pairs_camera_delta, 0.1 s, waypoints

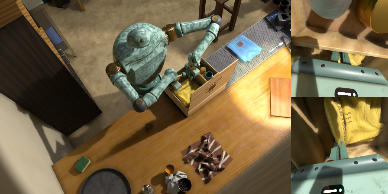R 224 -60 1772, 28 41 87, 58 65 -49, 7. L 329 -135 1793, 1 61 80, 57 65 -50, 8. Base. Camera 1650, -15 -43 -89

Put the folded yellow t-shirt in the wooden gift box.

R: position x=+0 y=+0 z=+1 rotation rx=+0.1 ry=-0.1 rz=+0.0 grip=+13 | L: position x=+0 y=+0 z=+0 rotation rx=+0.1 ry=+0.1 rz=-0.1 grip=+13 | base forward=+0 left=+1 turn_left=+0.0
